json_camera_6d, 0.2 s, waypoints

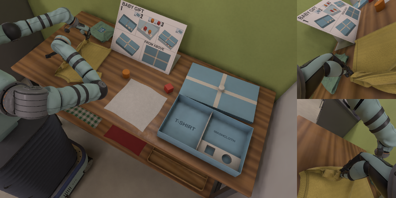R -477 -234 1213, -7 55 83, -37 -79 49, 0, tips 12 33 105, 18 43 106, 3 40 104. L -395 -389 1366, -6 55 83, -95 21 -21, 0, tips 11 -49 101, 18 -38 104, 4 -41 105. Base. Camera 994, 7 -55 -83
{"right": {"position": [-0.477, -0.234, 1.213], "rotation": [-0.926, 0.275, -0.258, -0.371, -0.788, 0.492], "gripper": 0.000, "thumb": [0.012, 0.033, 0.105], "index": [0.018, 0.043, 0.106], "middle": [0.003, 0.040, 0.104]}, "left": {"position": [-0.395, -0.389, 1.366], "rotation": [0.292, 0.805, -0.516, -0.954, 0.210, -0.212], "gripper": 0.000, "thumb": [0.011, -0.049, 0.101], "index": [0.018, -0.038, 0.104], "middle": [0.004, -0.041, 0.105]}, "base": [0.000, 0.000, 0.000]}

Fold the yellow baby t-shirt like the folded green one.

{"right": {"position": [-0.466, -0.221, 1.221], "rotation": [-0.926, 0.274, -0.260, -0.371, -0.792, 0.485], "gripper": 0.000, "thumb": [0.017, 0.069, 0.084], "index": [0.015, 0.019, 0.092], "middle": [0.004, 0.031, 0.099]}, "left": {"position": [-0.391, -0.384, 1.368], "rotation": [0.297, 0.807, -0.510, -0.953, 0.216, -0.212], "gripper": 0.000, "thumb": [0.018, -0.072, 0.086], "index": [0.015, -0.019, 0.093], "middle": [0.004, -0.029, 0.098]}, "base": [0.000, 0.000, 0.000]}
